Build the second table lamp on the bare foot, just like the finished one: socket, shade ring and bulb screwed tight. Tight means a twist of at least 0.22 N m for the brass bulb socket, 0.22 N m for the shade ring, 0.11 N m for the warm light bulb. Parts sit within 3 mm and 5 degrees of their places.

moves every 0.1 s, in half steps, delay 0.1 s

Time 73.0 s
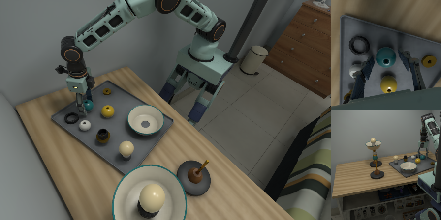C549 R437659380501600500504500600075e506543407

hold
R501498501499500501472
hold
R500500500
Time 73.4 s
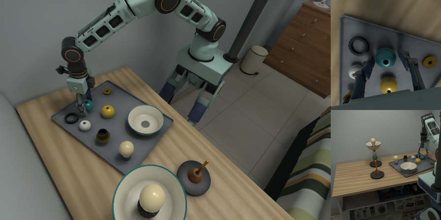C549 R437659380500600499504501600067e506543408

hold
hold
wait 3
R500488500
R501472499
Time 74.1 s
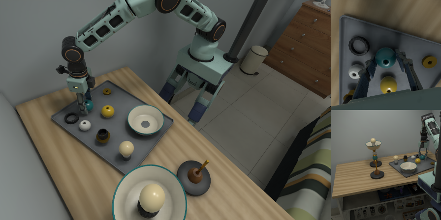C549 R436659380500600499504501600055e506542408

R504444496
R512422492
R536410480
R560414465501500499500
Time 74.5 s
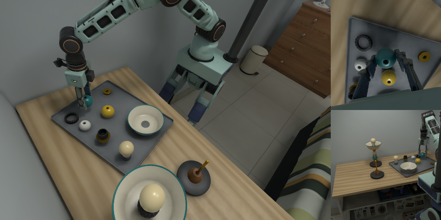C549 R438648379500600499504501600055e510536409

R582436450
R595458440
R600472437
R600476437
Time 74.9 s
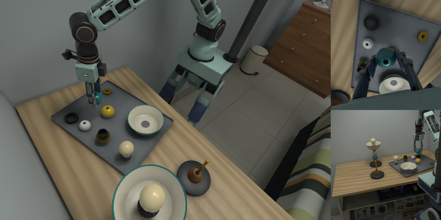C549 R455634369499600500504500600055e524523407

R602476436
R600476437
R602476436
R601476434
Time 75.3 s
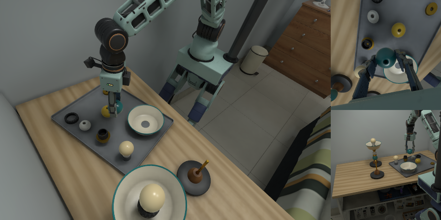C549 R477628356499600500504500600055e538516405

R600476437
R600476437499500499500
R602476436
R602476436
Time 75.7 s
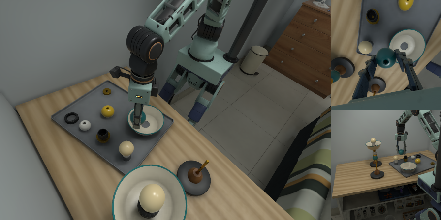C549 R500623342500600500504500600055e550513403

R602476436
R602476436
R599476436
R600476437
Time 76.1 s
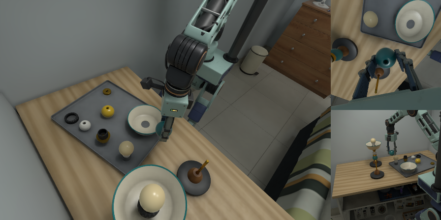C549 R523618329500600500505500600055e560513401

R600478437
R600478437e543520476
R590484444e540522475
R575492454
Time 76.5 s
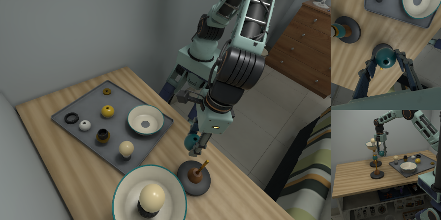C549 R545613315500600501504499600055e569517396

R550504469
R526512484
R509508495
R501502499
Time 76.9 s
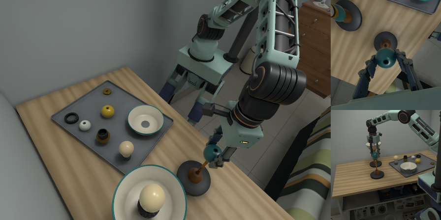C549 R557613308500600501504499600055e574521391

hold
hold
R499508499
R497520500
R497526500
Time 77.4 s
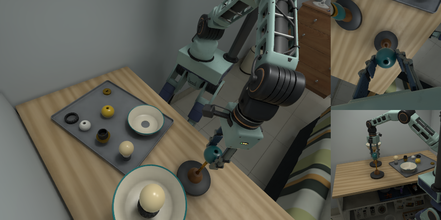C549 R557614308500600500504500600055e573521391

R500524500
R500534500
R500548500
R500568500
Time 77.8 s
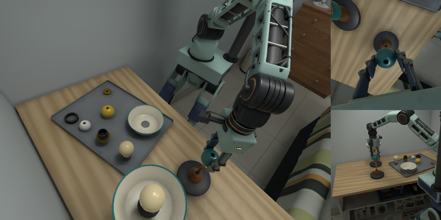C549 R557621308500600500504500600055e573523389

R501580501
R501582501
R500572500
R500550500
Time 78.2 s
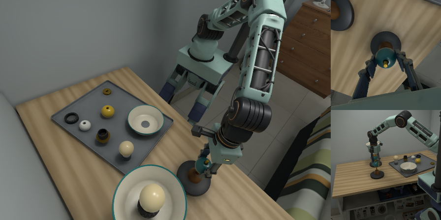C549 R557637308500600501504499600055e573529385

R501530501499500501517
R500512500
hold
R500500500
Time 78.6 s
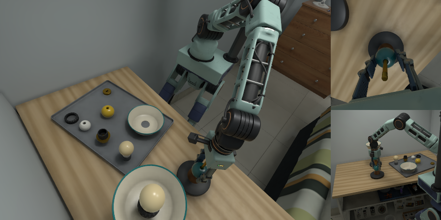C549 R557645308499600500504500600061e574532383

hold
hold
hold
hold
R500486500
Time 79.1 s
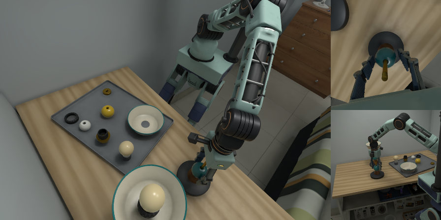C549 R557645308499600500504500600072e574532383

R500468500
R500440500
R499416501
R488396511
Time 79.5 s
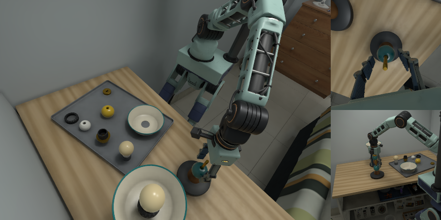C549 R557636308499600500504500600072e574529385

R475392526501500499500
R452414551
R430444572
R417472584
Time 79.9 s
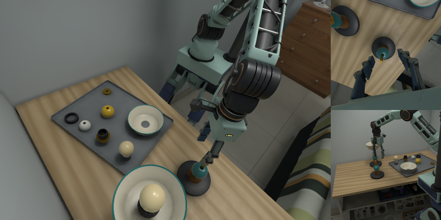C549 R549615316500600499504501600072e571517395

R413494589
R412510590
R412518590501500501488
R415524587
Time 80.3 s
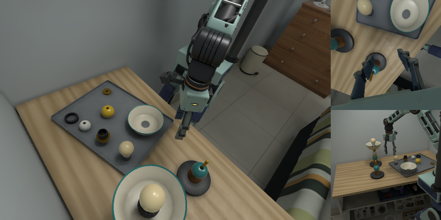C549 R530614335500600499504501600072e564508407

R414530590
R416532586
R416534586
R416538586
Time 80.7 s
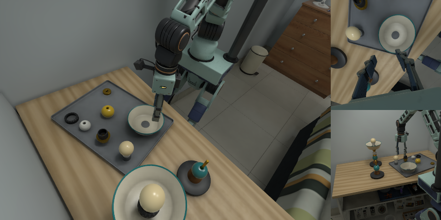C549 R511621354500600499504501600060e557504413

R417540584
R419540586
R419542586503500500500e458514499
R419544586
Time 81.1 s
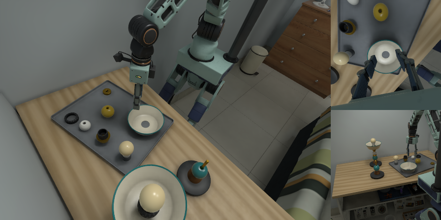C549 R492630373500600499504501600060e548505416

R416544583
R416542586
R416544586
R419544586
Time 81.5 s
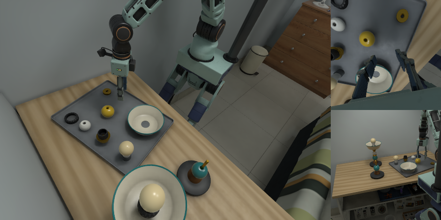C549 R473640391501600500504500600060e535510416

R420544584
R429542573
R441540562
R461532540
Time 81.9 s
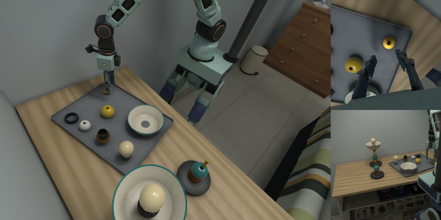C549 R457650408501600500504500600060e520517420

R480524519
R493512507
hold
hold
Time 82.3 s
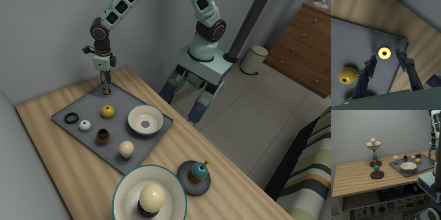C549 R452654412500600500504500600060e514521421

hold
R499514496
R496526493
R497530494
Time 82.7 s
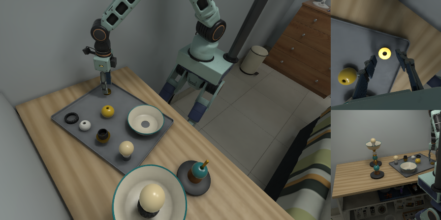C549 R452656412500600500504500600060e513522421

R499526496
R499516499
hold
R500500500
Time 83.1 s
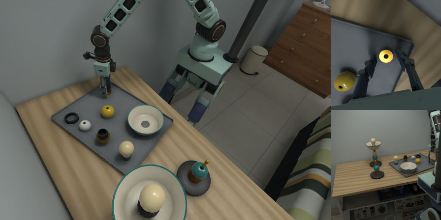C549 R452660411500600500504500600060e511525420

R500500500500500500471
hold
R500500500
hold
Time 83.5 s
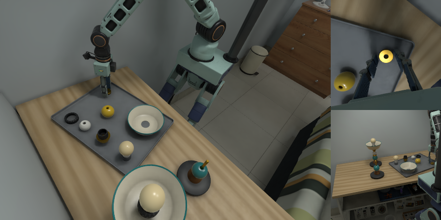C549 R452660411500600500504500600046e511525420

hold
hold
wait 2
R501488499
R506474494
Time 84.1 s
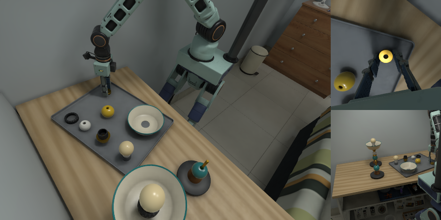C549 R452660411500600500504500600041e511525420

R522456479
R538446461
R558446442
R571450427
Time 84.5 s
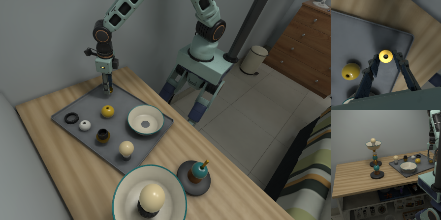C549 R457652407500600500504500600041e518519419

R577454421
R578456420
R580458418
R580458418
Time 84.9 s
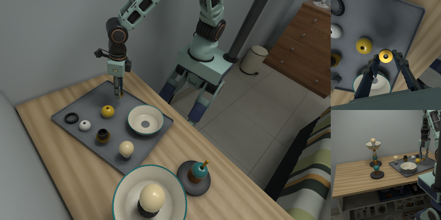C549 R473642390499600500504500600041e533511415

R580458418499500499500
R580458418
R578460420
R580460418
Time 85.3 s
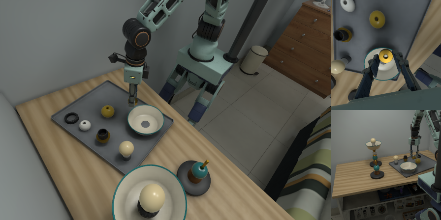C549 R489633375499600500504500600041e546507414

R581462417
R580466418
R580468418
R581470417
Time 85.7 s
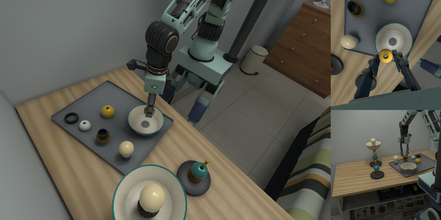C549 R509624355500600501504499600041e556506412

R583474416
R583478416e537516470
R583480416
R583484416
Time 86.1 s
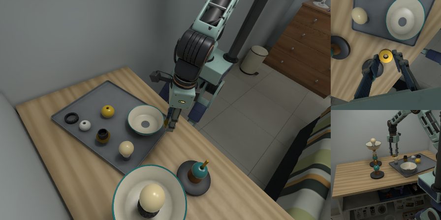C549 R528618337500600501504499600041e564508406

R583488416497500500500
R583492416
R577494424
R562498438
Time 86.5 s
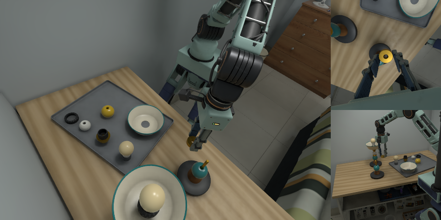C549 R546615318499600500504500600041e570515397

R542500457
R525500474
R512500489
R503500497
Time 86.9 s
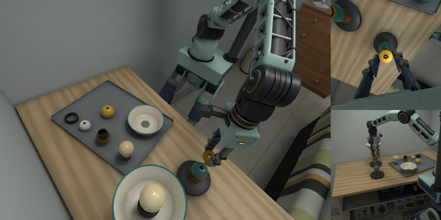C549 R557615308499600500504500600041e574521391

hold
hold
hold
R499510501
R499520501
